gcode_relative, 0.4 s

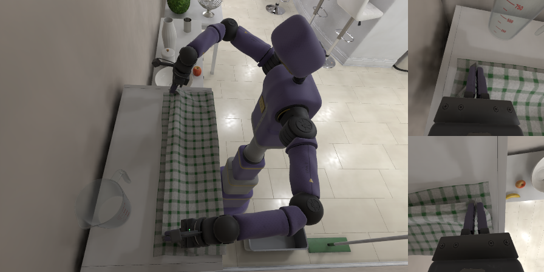R 450 -107 1378, 35 1 -94, 1 -100 0, 5. L 431 452 1378, 81 2 -59, 3 -100 0, 2. Camera 390 511 2027, -9 -51 -85, -100 3 8

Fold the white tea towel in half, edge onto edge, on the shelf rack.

T1 G91 G1 X-2.2 Y-0.5 Z0.6 A0.0 B-0.5 C-0.1 S7.3
T2 G91 G1 X-2.8 Y-0.2 Z1.0 A0.0 B0.0 C0.0 S0.0
